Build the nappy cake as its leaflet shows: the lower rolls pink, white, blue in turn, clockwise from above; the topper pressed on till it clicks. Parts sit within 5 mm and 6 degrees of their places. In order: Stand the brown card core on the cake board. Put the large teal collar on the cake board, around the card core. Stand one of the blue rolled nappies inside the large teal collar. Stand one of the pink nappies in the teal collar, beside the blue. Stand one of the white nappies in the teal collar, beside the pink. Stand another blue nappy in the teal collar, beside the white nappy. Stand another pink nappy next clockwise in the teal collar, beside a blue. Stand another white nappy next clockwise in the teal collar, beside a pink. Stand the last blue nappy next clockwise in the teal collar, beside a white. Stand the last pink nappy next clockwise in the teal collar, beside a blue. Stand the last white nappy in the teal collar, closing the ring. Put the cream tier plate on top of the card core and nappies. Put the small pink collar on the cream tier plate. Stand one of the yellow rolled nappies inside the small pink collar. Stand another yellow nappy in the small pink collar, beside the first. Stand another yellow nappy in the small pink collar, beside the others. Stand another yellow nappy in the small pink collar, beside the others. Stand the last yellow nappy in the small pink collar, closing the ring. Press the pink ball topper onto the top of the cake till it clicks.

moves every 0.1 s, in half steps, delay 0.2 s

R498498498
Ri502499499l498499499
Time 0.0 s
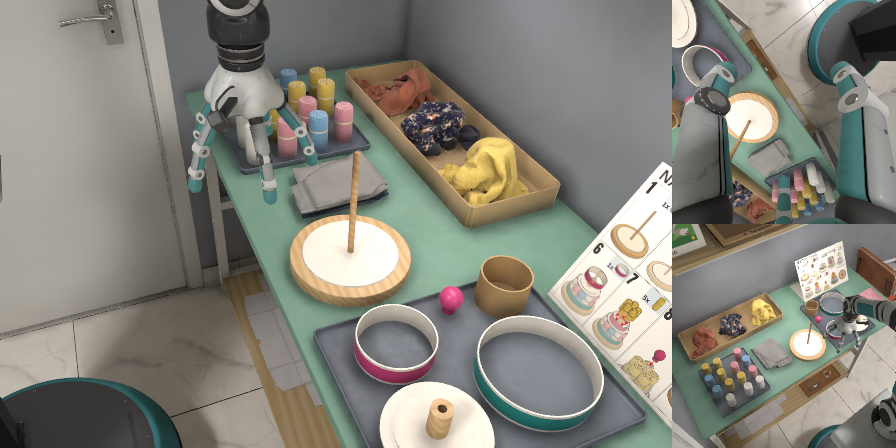C540 R468619425500600500458500591158t500410647i585472647m553573647r447573647l415472647e385497418

Ri510497495l490497495
Ri519494489l481494489
Ri518494489l482494489
Ri516495489l484495489
Ri512496491l488496491
Ri507498494l493498494
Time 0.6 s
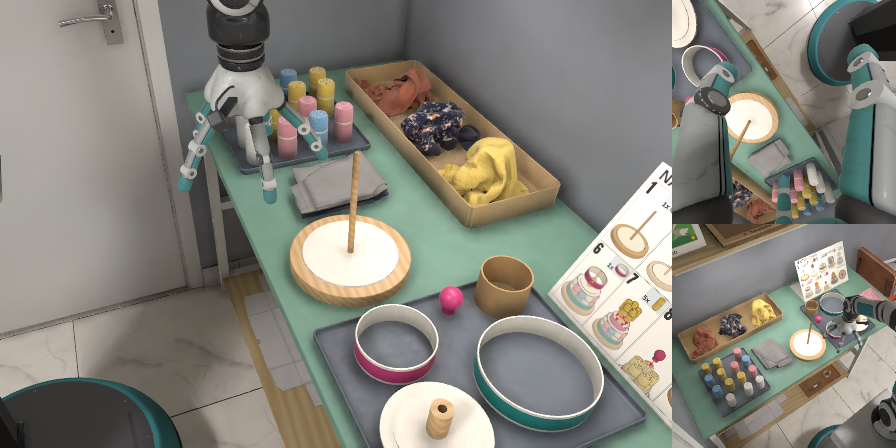C540 R468619425500600500458500591158t500410647i603467637m553573647r447573647l397467637e385497418

Ri504499496l496499496
hold
R511498492t500504500m498497500r502497500
R527498484t500507500m496494500r504494500
R538500478t500510500m494492500r506492500
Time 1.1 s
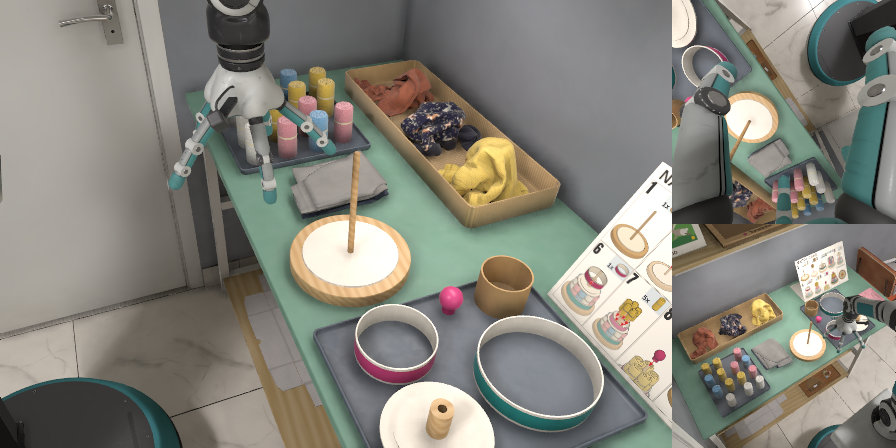C540 R468619425500600500458500591158t500410647i612464629m553573647r447573647l388464629e385497418

R538500478t500510500m494491500r506492500
R527498484t500509500m494491500r506491500
Rt500507500m494491500r506491500
Rt500505500m493491500r506491500
Rt500505500m493491500r507491500
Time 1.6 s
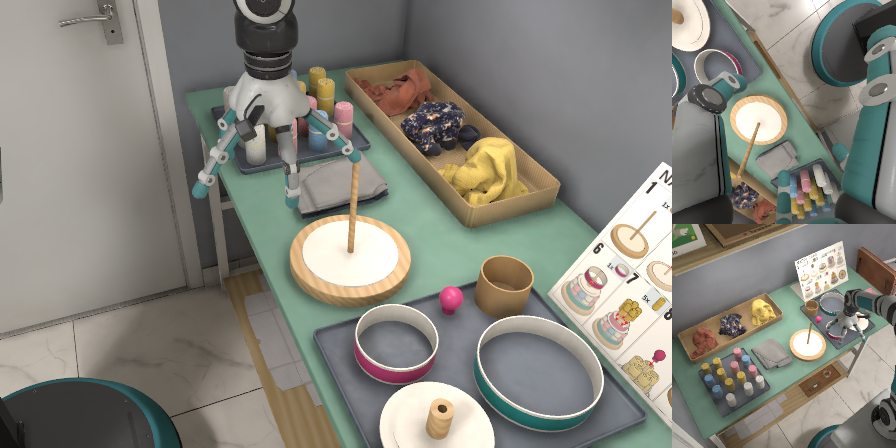C540 R477619420499600500458500591134t500425647i612464629m544560647r456561647l388464629e392500417

Rt500506500m493491500r507491500
Rt500507500m493491500r507491500
Rt500508500m493491500r507491500
R498498498t500509500m493491500r507491500
Rt500509500m493491500r507491500
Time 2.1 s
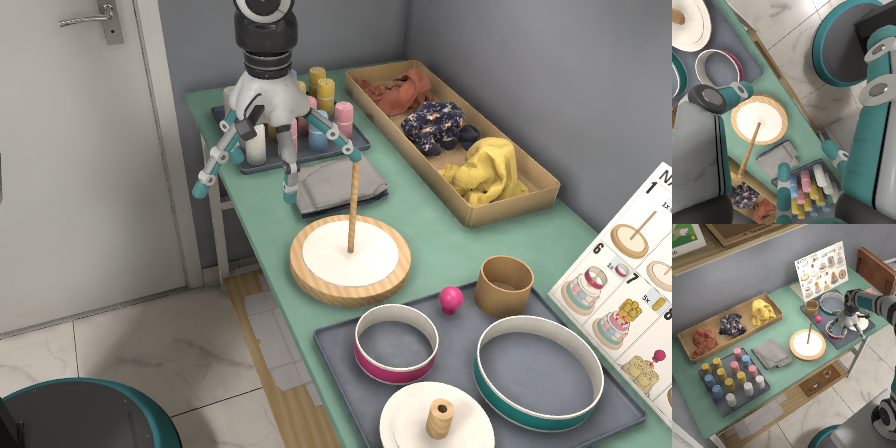C540 R477619420500600500458500591106t500434647i612464629m534547647r466547647l388464629e392500417

Rt500508500m493490500r507490500
Rt500508500m493490500r507490500
Rt500509500m493490500r507490500
Rt500510500m493490500r507490500
Rt500511500m493490500r507490500 B505502500
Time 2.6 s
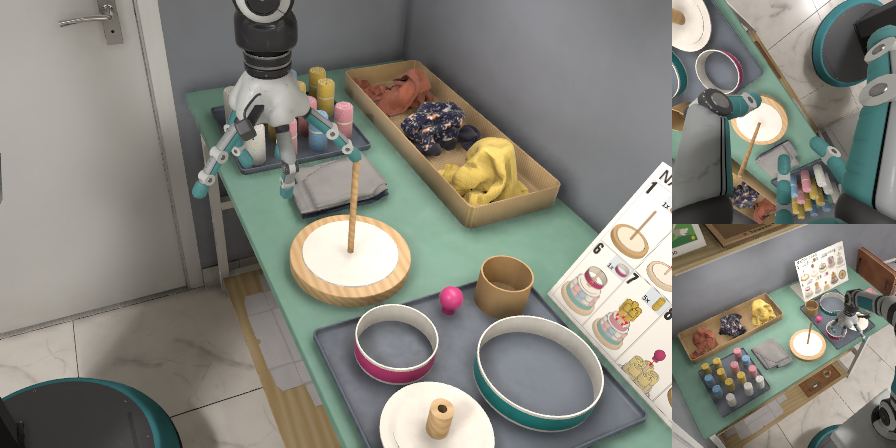C540 R477619420500600500458500591075t500447647i612464629m524533647r476534647l388464629e392500417

Rt500512499m493490499r507490499 B513505500
Rt500512499m493490499r507490499 B523509500
R503500504t500512500m496495500r504495500 B532513500
Rt500511500m497496500r503496500 B539516500
Rt500511500m498497500r502497500 B543517500
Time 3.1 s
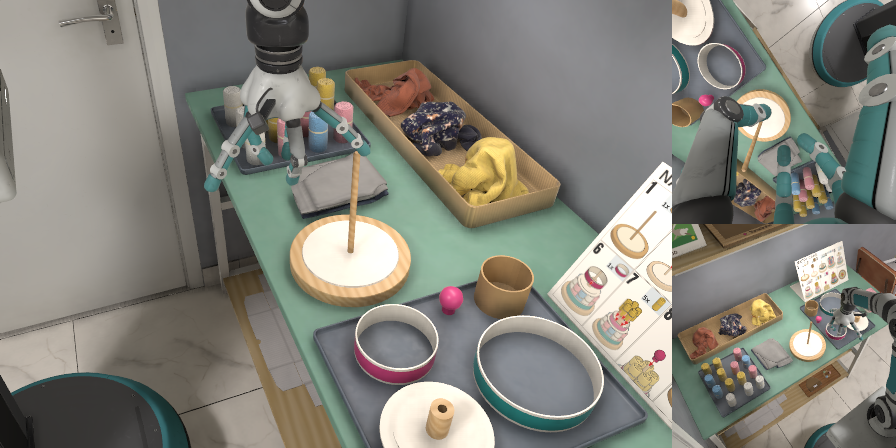C540 R481619425500600500458500591040t500464646i612464629m514520647r486520647l388464629e396500421

Rt500511500 B546518500
Rt500507497i500500501m495493497r505493497l500500501 B548519500
Rt500501500i501500500m500499500r501499500l499500500 B548519500
Rt500501500 B546518500
Rt500506498i498501502m498497498r502497498l502501502 B541516500
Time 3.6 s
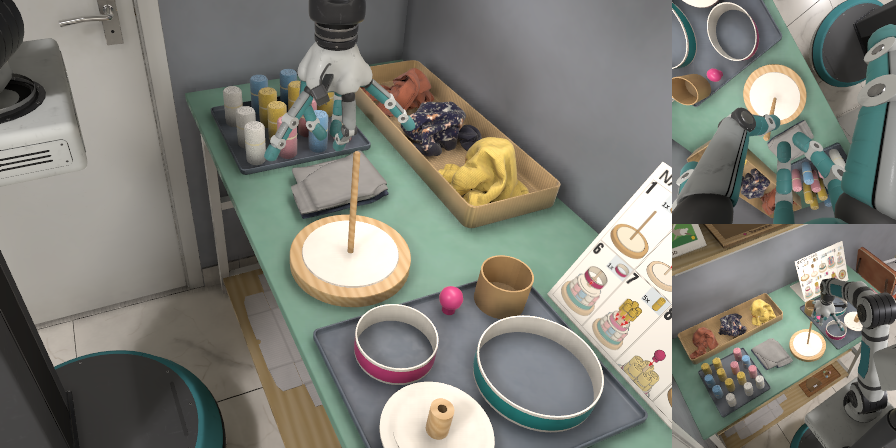C540 R500619445500600500458500591021t500479645i613463629m510514646r490514646l387463629e413500440

Rt500515492i495501504m493490493r507490493l505501504 B535514500
Rt500500501i499500500m501502501r499502501l501500500 B527511500
Ri502499498l498499498 B518507500
Ri503499497l497499497 B509503500
hold
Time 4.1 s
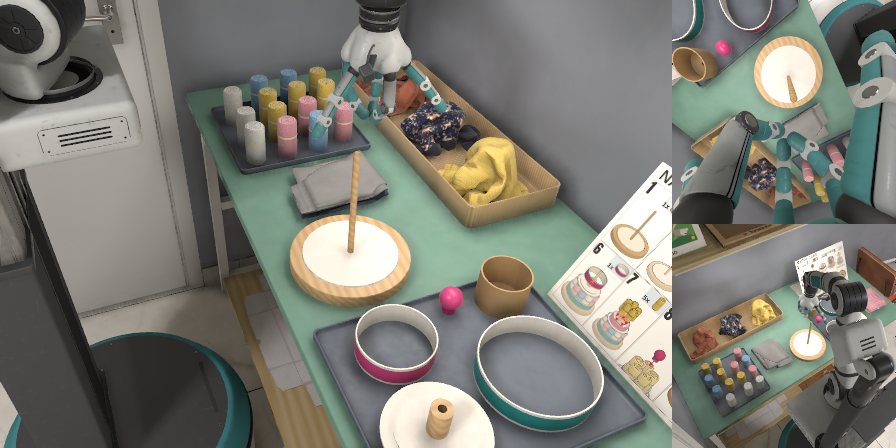C540 R514619460500600500458500591012t500486643i610464631m508511644r492511644l390464631e428500456

Rr499501500
hold
hold
hold
hold
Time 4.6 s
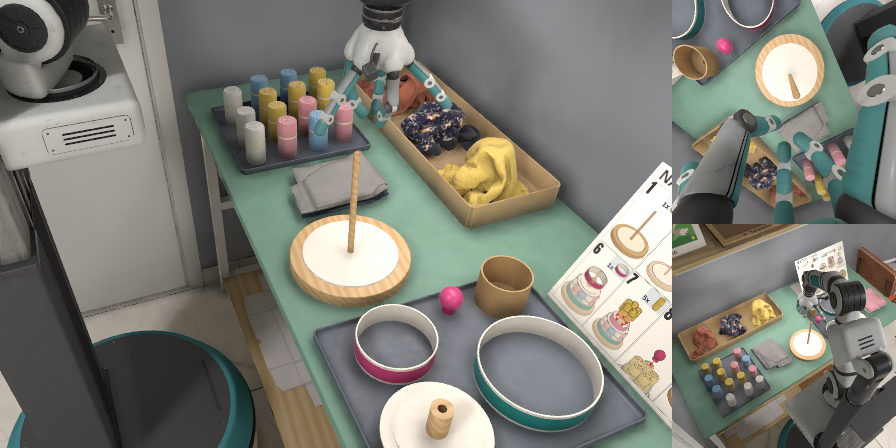C540 R515619460500600500458500591024t500480647i613463629m512516647r489516646l387463629e430500458

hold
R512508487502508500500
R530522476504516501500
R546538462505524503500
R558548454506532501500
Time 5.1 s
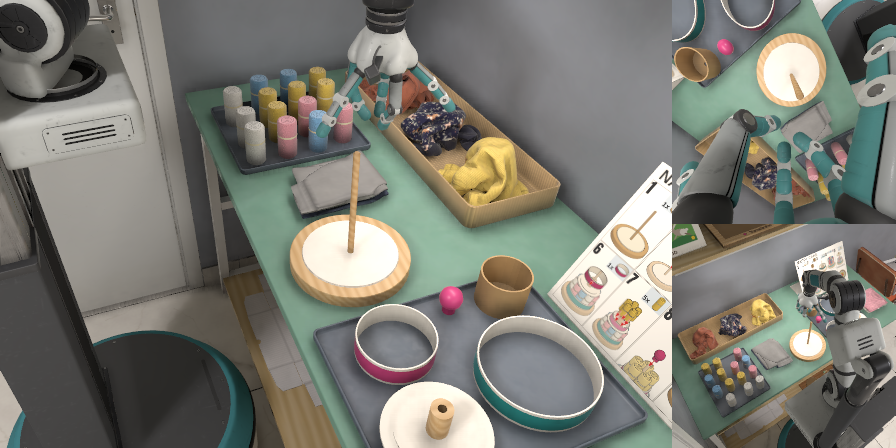C540 R517620459500600501462499592024t500480647i613463629m512516647r488516646l387463629e431501457

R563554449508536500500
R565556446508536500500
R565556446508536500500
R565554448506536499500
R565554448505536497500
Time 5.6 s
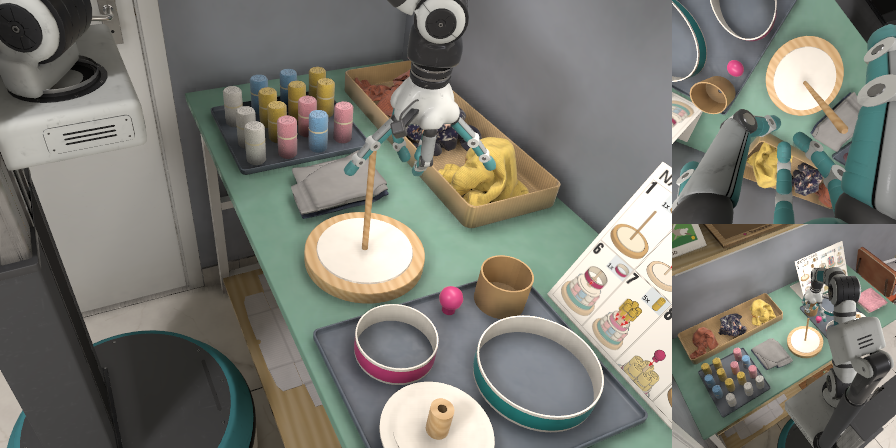C540 R534634447499600508491492599024t500480647i613463629m512516647r488516646l387463629e449513451

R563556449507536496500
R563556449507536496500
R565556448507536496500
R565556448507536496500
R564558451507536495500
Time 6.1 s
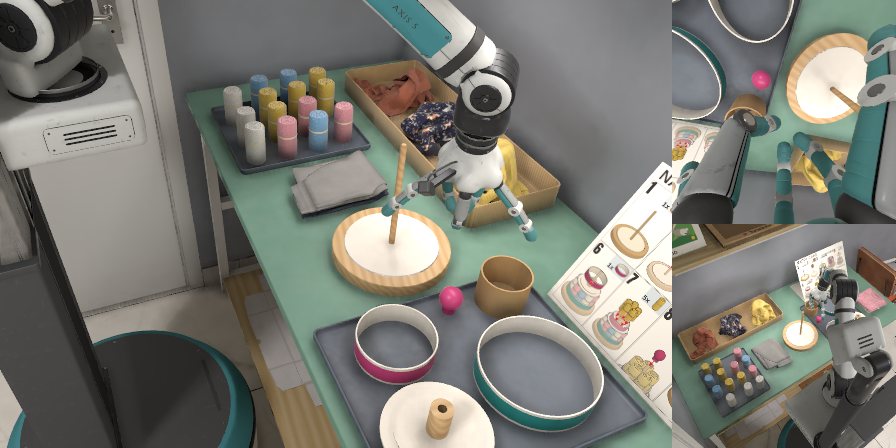C540 R552650433503599514525485596024t500480647i613463629m512516647r488516646l387463629e464532442

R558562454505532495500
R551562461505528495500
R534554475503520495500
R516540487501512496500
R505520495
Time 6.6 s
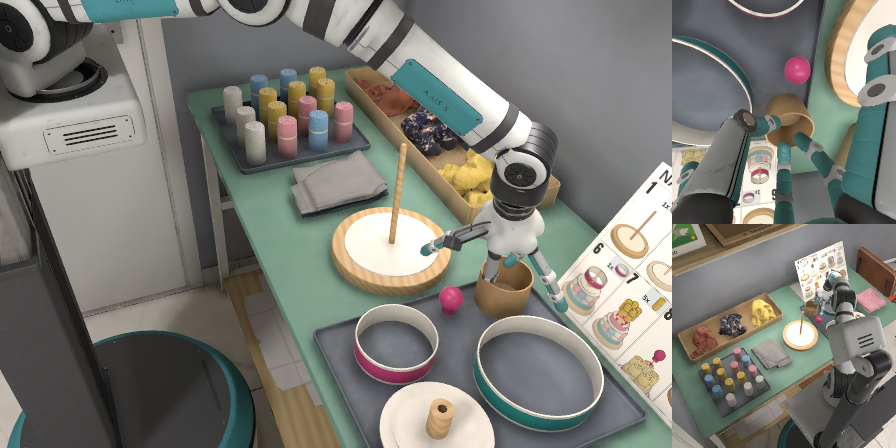C540 R569667420510598519551479583024t500480647i613463629m512516647r488516646l387463629e474557434

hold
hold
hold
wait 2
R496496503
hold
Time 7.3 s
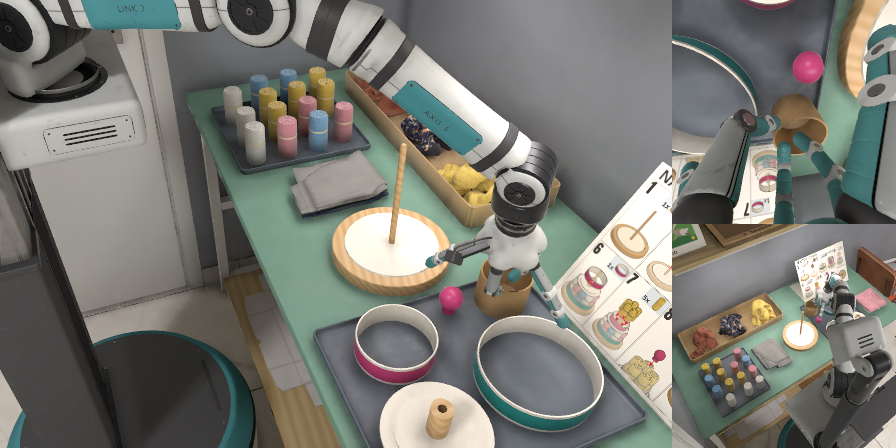C540 R570671419512598518554478581024t500480647i613463629m512516647r488516646l387463629e475563432

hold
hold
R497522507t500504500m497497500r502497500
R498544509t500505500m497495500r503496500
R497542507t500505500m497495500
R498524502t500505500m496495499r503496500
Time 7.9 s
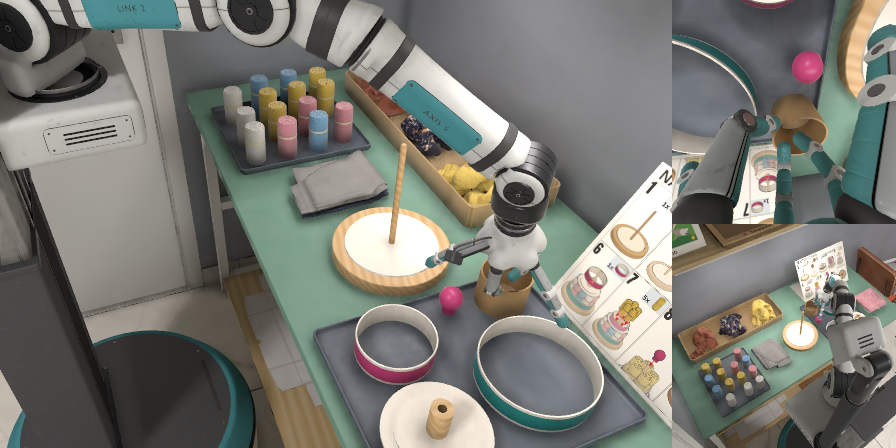C540 R570673420512598518554478581023t500481647i613463629m511516647r489516647l387463629e475564433

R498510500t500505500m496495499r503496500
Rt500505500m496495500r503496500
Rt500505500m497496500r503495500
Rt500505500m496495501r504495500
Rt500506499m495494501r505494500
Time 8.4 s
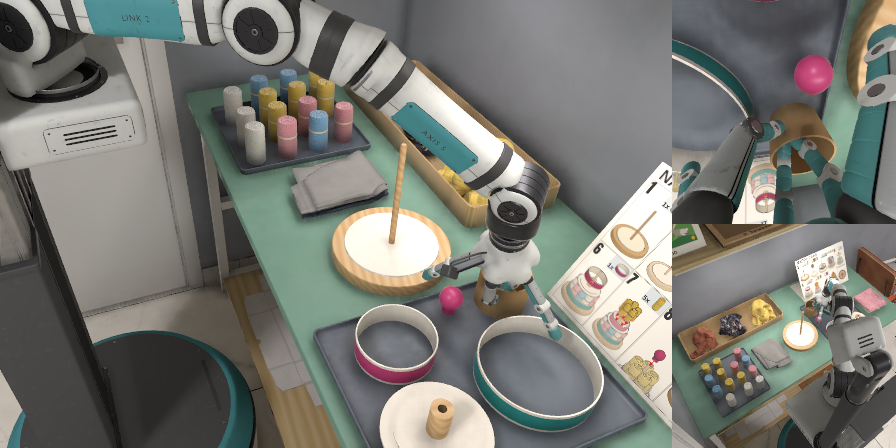C540 R570680421512598518554478581008t500489647i613463629m507509647r492510647l387463629e476569433

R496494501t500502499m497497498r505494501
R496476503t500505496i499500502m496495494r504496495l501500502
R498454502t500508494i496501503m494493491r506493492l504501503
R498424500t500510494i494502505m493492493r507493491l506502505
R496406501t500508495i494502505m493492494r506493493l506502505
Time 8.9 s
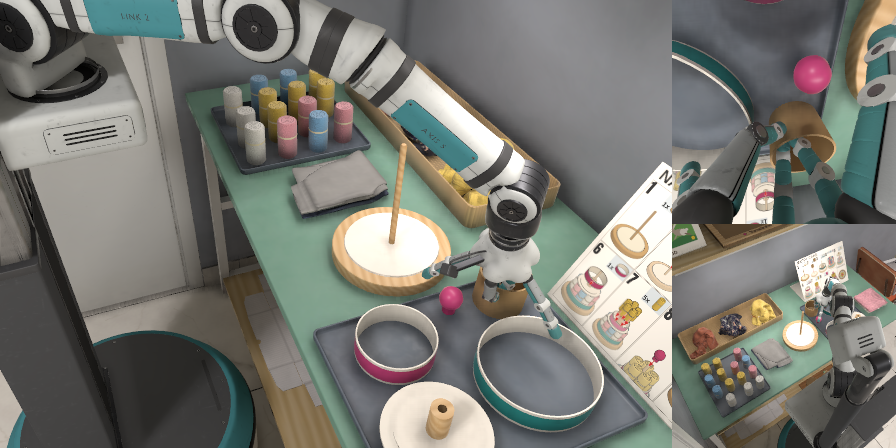C540 R570678421512598518554478581002t500491647i613463629m506507649r493507651l387463629e476568433

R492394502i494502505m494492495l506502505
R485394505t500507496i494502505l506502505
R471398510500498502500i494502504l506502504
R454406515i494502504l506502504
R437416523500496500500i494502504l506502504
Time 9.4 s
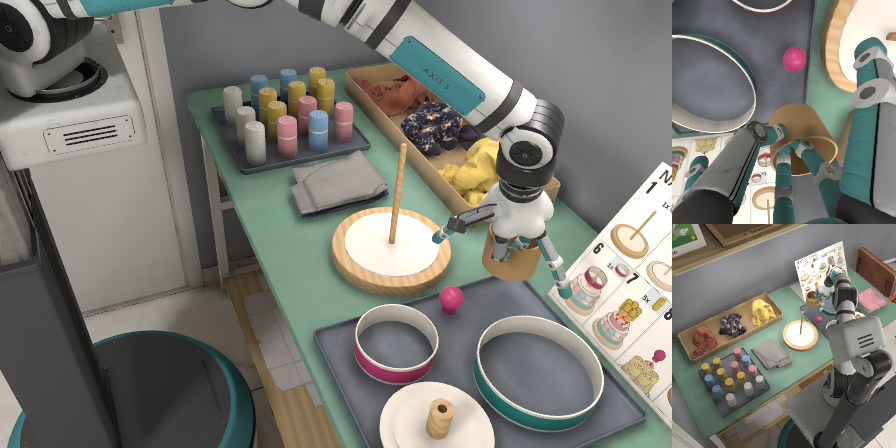C540 R569654421513598518554478581001t500493646i604466636m506507648r494508647l396466636e471549434

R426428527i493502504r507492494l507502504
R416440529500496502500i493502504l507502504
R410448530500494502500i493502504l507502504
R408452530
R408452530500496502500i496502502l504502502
